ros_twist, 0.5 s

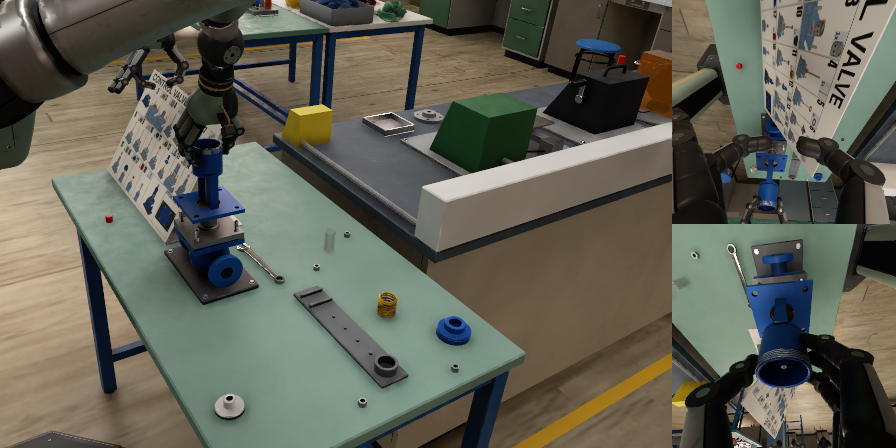R 436 -6 279, 1 32 -95, -100 4 1, 52, tips 0 -36 144, 23 25 146, 0 34 146, -23 24 146. L 464 301 302, 0 -25 -97, 100 0 0, 24, tips 0 22 129, 23 -102 130, 0 -20 131, -23 -102 130. Base. Camera -8 -1040 778, 51 70 -50, 83 -56 7

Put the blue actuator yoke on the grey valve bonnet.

right_twist: {linear: {x: 0.000, y: -0.001, z: -0.024}, angular: {x: 0.00, y: 0.00, z: 0.00}}
right_gripper: {position: 0.037}
right_thumb: {thumb_x: 0.000, thumb_y: 0.000, thumb_z: 0.000}
right_index: {index_x: 0.000, index_y: 0.000, index_z: 0.000}
right_middle: {middle_x: 0.000, middle_y: 0.000, middle_z: 0.000}
right_ring: {ring_x: 0.000, ring_y: 0.000, ring_z: 0.000}
left_twist: {linear: {x: 0.000, y: 0.000, z: 0.000}, angular: {x: 0.00, y: 0.00, z: 0.00}}
left_gripper: {position: 0.024}
left_thumb: {thumb_x: 0.000, thumb_y: 0.000, thumb_z: 0.000}
left_index: {index_x: 0.000, index_y: 0.000, index_z: 0.000}
left_middle: {middle_x: 0.000, middle_y: 0.000, middle_z: 0.000}
left_ring: {ring_x: 0.000, ring_y: 0.000, ring_z: 0.000}
cmd_vel: {linear: {x: 0.000, y: 0.000}, angular: {z: 0.000}}
